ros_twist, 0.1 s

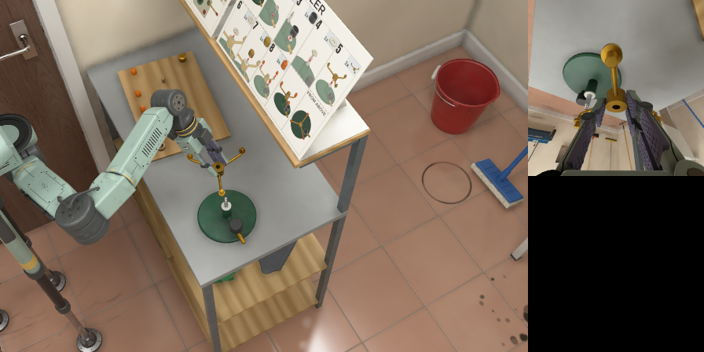R 654 -293 139, 24 -42 -88, 87 49 1, 32. Base. Camera 175 -1109 1601, 33 41 -85, 80 -60 2

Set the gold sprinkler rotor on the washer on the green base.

twist: {linear: {x: -0.071, y: -0.199, z: 0.032}, angular: {x: -0.02, y: -0.04, z: -0.34}}
gripper: {position: 0.023}
cmd_vel: {linear: {x: 0.000, y: 0.000}, angular: {z: 0.00}}
